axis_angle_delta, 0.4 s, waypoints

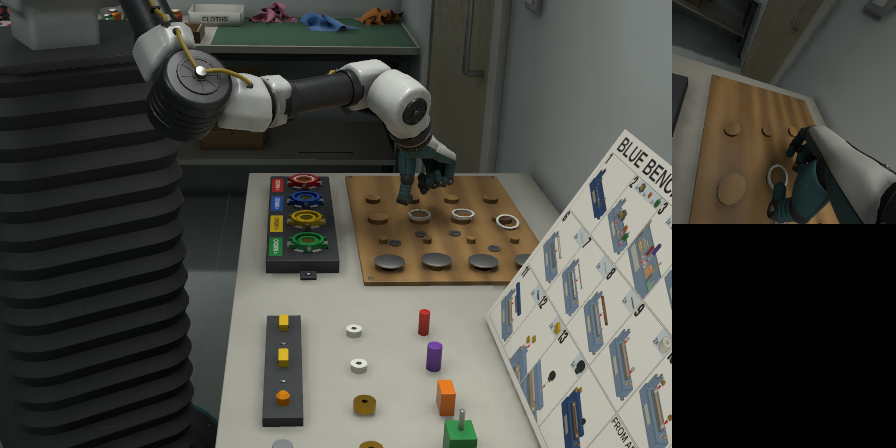R 422 -426 35, 0 1 -100, 92 40 0, 23, tips 17 20 106, 17 73 108, 6 43 74, -10 40 66, -22 39 60. Base. Camera -411 -1452 551, 50 77 -39, 84 -54 2

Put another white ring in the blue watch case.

position: 0.4 -0.8 -1.0; rotation: -0.69 0.06 -0.72 1.1; gripper: 2.3; thumb: 0.0 0.0 0.0; index: 0.0 0.0 0.0; middle: 0.0 0.0 -0.1; ring: 0.0 0.0 0.0; little: 0.0 0.0 0.0
base: 0.0 0.0 0.0
